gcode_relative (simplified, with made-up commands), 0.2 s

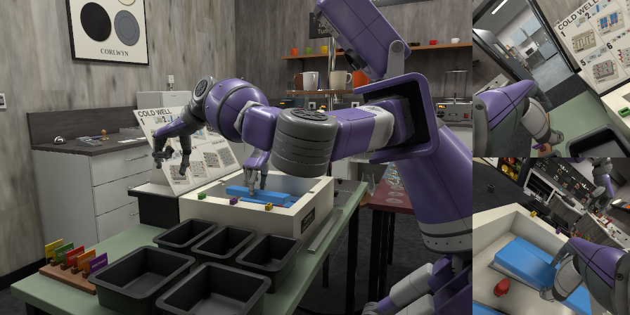R 461 51 105, 1 9 -100, 9 99 9, 29, tips 15 15 124, 15 74 125, 7 44 63, -10 42 56. L 553 361 243, 17 2 -99, -98 -9 -17, 35, tips 15 -12 125, 15 -81 126, 6 -44 74, -10 -41 66. Base. Camera 2 1008 426, 48 -86 -19, -88 -48 -2

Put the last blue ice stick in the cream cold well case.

T1 G91 G1 X-6.7 Y20.1 Z-13.4 A0.2 B-0.2 C3.5 S14.3
T2 G91 G1 X0.0 Y0.0 Z0.0 A0.0 B0.0 C0.0 S35.1
